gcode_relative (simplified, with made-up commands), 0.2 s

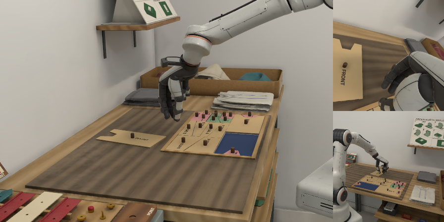R 633 186 81, 0 -1 -100, 94 -33 0, 20, tips 21 46 177, 34 87 178, 9 87 178, -14 57 93, -30 55 84. Base. Camera -323 1276 503, 65 -71 -27, -75 -66 -3

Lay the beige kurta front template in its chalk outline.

G91 G1 X29.9 Y47.6 Z-4.2 A0.1 B-0.4 C-4.1 S20.1
